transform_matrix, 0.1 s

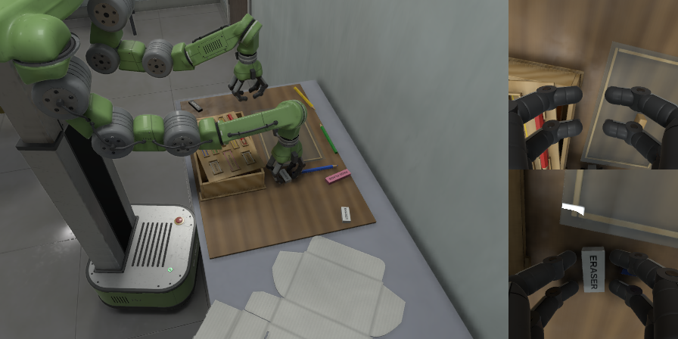R 609 -68 27, -1 0 -100, 89 45 -1, 33, tips 18 -25 146, 18 25 147, -18 25 147, -18 -25 147. L 480 198 136, 0 0 -100, 91 42 0, 20, tips 19 18 131, 18 -18 131, -18 -18 130, -18 18 131. Base. Camera 527 -892 964, -2 67 -74, 100 2 0
right matrix: -0.452 0.892 -0.006 0.609 0.892 0.452 -0.004 -0.068 -0.001 -0.007 -1.000 0.027; gripper: 0.033; thumb: 0.018 -0.025 0.146; index: 0.018 0.025 0.147; middle: -0.018 0.025 0.147; ring: -0.018 -0.025 0.147
left matrix: -0.423 0.906 -0.003 0.480 0.906 0.423 0.000 0.198 0.001 -0.003 -1.000 0.136; gripper: 0.020; thumb: 0.019 0.018 0.131; index: 0.018 -0.018 0.131; middle: -0.018 -0.018 0.130; ring: -0.018 0.018 0.131
base: 0.000 0.000 0.000

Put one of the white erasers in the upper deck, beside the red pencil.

right matrix: -0.452 0.892 -0.003 0.609 0.892 0.452 -0.003 -0.068 -0.001 -0.004 -1.000 0.025; index: 0.018 0.025 0.146
left gripper: 0.019; index: 0.018 -0.017 0.131; middle: -0.018 -0.018 0.131
